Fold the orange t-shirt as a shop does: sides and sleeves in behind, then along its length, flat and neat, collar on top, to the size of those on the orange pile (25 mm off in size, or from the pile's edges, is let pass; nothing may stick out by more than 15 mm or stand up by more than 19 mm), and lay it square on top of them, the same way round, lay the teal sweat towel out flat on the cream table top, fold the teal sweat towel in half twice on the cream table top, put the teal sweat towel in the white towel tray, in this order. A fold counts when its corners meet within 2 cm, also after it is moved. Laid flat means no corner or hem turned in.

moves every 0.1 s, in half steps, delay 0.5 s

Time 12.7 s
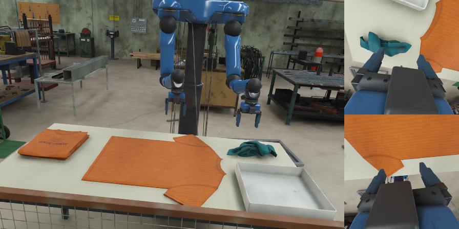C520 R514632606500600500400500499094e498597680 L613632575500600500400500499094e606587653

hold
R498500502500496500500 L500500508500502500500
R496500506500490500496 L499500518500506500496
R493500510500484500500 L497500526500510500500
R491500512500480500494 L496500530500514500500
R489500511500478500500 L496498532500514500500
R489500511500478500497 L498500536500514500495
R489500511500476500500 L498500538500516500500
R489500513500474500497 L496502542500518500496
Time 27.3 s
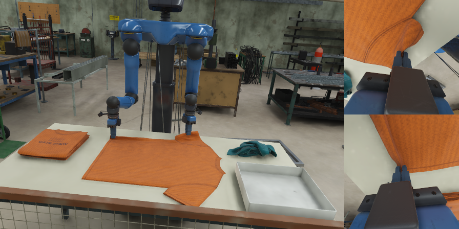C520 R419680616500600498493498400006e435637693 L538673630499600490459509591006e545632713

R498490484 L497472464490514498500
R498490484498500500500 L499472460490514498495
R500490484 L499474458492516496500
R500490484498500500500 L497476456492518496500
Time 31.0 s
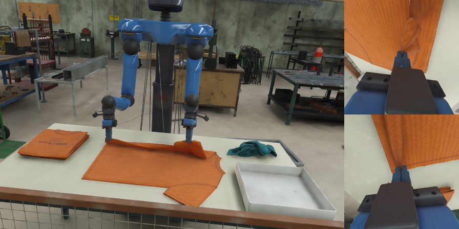C520 R417674592500600495493495400006e431635671 L533660567498598478542521588004e540632653

R500510492502500500500 L499528480508508498500
R500510492502500500500 L499528482510508498500
R500510494 L500528484510506500500
R500510496502500500500 L500528486508506500500
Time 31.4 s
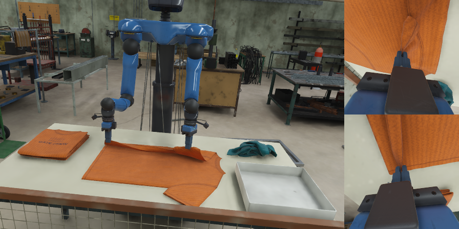C520 R417676589500600496493496400006e431634668 L533666560499599485551513585004e539628645

R500510496 L500530490508506500500
R500510496502500500500 L498530492508504500500
R500510498 L498530492506502498500
R500506500 L500518496
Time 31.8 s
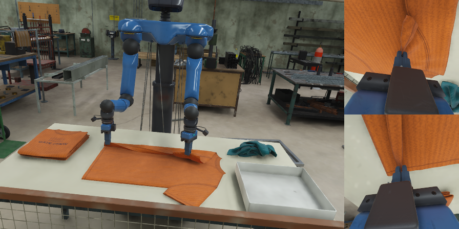C520 R417678588500600498493498400006e430633666 L533672556500600493556506583004e539625638

hold
hold
hold
hold
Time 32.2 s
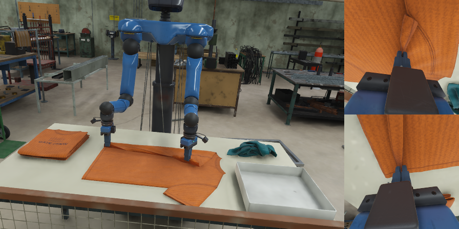C520 R417681587500600500493500400006e430633665 L533679553500600499559501581004e539622633

R500498500500500500510 L500498500502500500513
R500496498500500500524 L500496498502500500527
R500496496 L498494496
R500494492500500500538 L496494494498500500532
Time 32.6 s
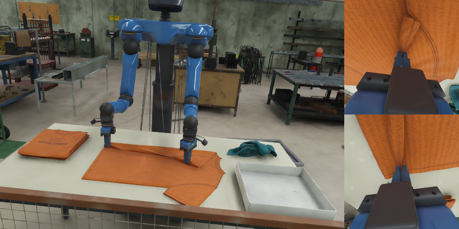C520 R417681587500600500493500400006e430633665 L533681553500600500559500581004e538622633

R500494490 L494494492
R500494488500500500535 L492494490500500500509
R500494488 L492494490498500500500
R500490490498500500500 L494492492494500500500
